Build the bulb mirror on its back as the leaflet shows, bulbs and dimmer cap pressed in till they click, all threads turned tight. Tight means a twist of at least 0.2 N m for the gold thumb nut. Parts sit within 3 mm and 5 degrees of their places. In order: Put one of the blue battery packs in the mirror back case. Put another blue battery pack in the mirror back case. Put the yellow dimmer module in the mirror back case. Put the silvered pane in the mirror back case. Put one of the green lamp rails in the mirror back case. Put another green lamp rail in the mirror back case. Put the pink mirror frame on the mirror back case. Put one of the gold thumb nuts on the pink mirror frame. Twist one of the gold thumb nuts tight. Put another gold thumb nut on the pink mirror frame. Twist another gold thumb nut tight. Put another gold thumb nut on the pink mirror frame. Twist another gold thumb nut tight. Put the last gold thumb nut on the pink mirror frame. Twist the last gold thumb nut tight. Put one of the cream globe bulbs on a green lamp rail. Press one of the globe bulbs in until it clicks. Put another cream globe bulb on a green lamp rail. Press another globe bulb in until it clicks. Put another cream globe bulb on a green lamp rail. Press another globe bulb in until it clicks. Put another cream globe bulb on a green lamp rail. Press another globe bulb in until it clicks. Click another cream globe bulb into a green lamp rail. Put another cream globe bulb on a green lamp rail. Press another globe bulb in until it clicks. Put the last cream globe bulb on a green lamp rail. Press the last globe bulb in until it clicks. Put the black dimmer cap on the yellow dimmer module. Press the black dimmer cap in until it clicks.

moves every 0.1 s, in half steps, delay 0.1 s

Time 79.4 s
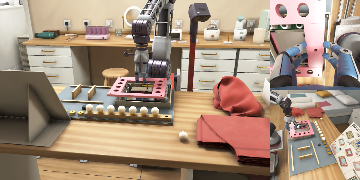C522 R506611556499600500516500599043t519471646i518529646m482529646r482471646e543513636

hold
R519500511
R534502522
R532504523
R524506518497500500500
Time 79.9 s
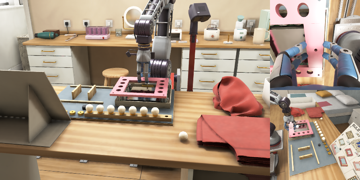C522 R510611558499600500516500599043t519471646i518529646m482529646r482471646e544514640

R516504509
hold
hold
R500498500
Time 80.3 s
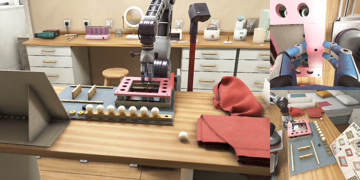C522 R513612561499600500516501599043t519471646i518529646m482529646r482471646e544515644

hold
hold
R500500500500498500500
hold
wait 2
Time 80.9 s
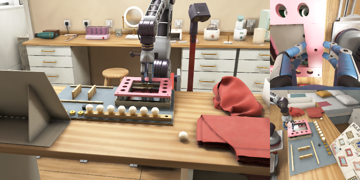C522 R513612561499600500515500599043t519471646i518529646m482529646r482471646e544515644

hold
R500502500
R500506500t499524492i501466487m501467488r501534487
R500508500i501466487m501467488r501534487
R500508500i501466487m501467488r501534487
R500510500i501466487m501467488r501534487
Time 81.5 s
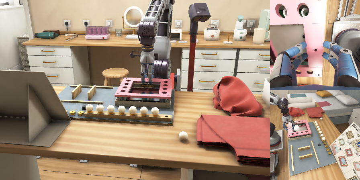C522 R513614561499600500515500599042t518471646i518529646m482529646r482471646e543515643

R500512500i501466487m501467488r501534487
R500510500i501466487m501467488r501534487
R500510500i501466487m501467488r501534487
R500510500i501466487m501467488r501534487
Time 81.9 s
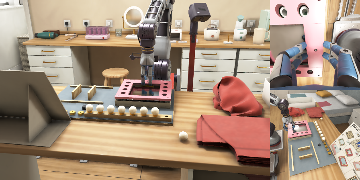C522 R513616561499600500516500599042t518471646i518529646m482529646r482471646e543514642

R500510500i501466487m501467488r501534487
R500510500i501466487m501467487r501534486
R500510500
R500498500
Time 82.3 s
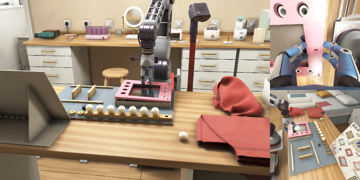C522 R513617561498600500516501599042t518471646i518529645m482529646r482471646e543514642

hold
hold
hold
hold
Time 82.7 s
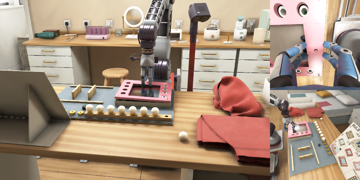C522 R513617561498600500516500599042t518471646i518529645m482529646r482471646e543514642

hold
R500486500
R498474499i501466487m501466487r501535486
R484468488498500499500
R468472479
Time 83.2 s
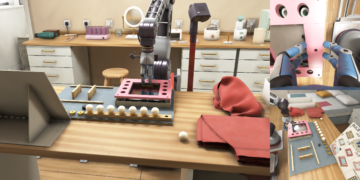C522 R513614561499600500516500599042t518471646i518529646m482529646r482471646e543515643

R464480474496500499500i501465486m501466487r501533487
R472490477t501522493i501466487m501466488r501531488
R483498486
R494502495t501482507i500524510m500520508r500478509
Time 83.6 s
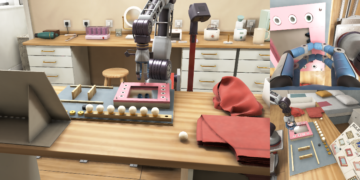C522 R507611556500600499516501599000t518491640i518502636m482507638r482495638e544513638

R497500498r500478509
hold
hold
R486494492500488500500t500501500i500501500m500501500r500499500
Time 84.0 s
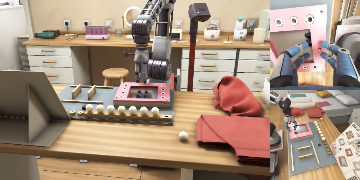C522 R506611556500600498516502599035t519474646i518525646m482525646r482475646e544513637

R470488483500474500500m500499500r500501500
R449488471500454500500i500498500
R432490461500436500500
R421494453502428501500
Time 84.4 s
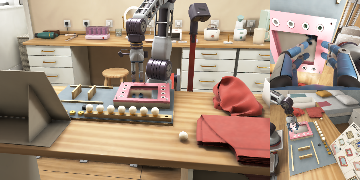C522 R498608551500600498490502599034t519475646i518525646m482525646r482475647e542512632

R416496452502424501500
R416496452500422500500
R416498452499422502500
R416500452499422502500
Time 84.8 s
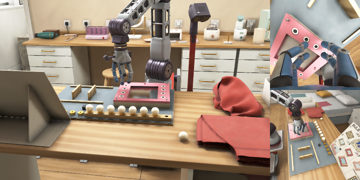C522 R478607540502600500433501574033t519475646i518524646m482525646r482475647e530510611

R416500452500424503500
R417500450500424503500
R419502452499422502500
R418504453499422502500
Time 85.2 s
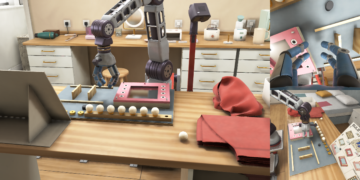C522 R462608531501600501405501533033t519475646i518524646m482525646r482475647e521512600

R416504452499424502500
R416506452499424502500
R416506452499422502500
R417508450499422502500
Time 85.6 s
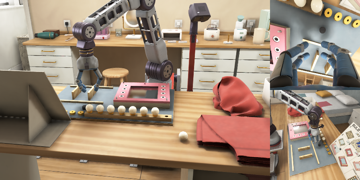C522 R444609521501600501403501476033t519475646i518524646m482525646r482475647e508517587

R418510453499424502500
R418512453499424502500
R418514453499422502500
R416518452499424502500
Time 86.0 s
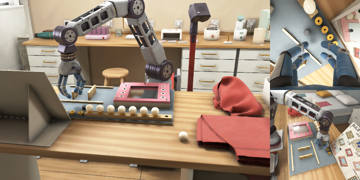C522 R426611511500600501432501427033t519475646i518524646m482525646r482475647e494526576

R420522454499426502500
R433530459500436500500
R446534469500450500500
R467530481499470502500
